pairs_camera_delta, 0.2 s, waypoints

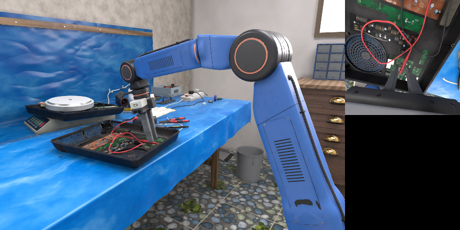R -83 91 995, 22 95 21, 31 -27 91, 28. Camera 1139, 0 -97 -25

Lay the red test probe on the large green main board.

position x=+0 y=-48 z=-12 rotation rx=+5.2 ry=-3.0 rz=+8.4 grip=+9
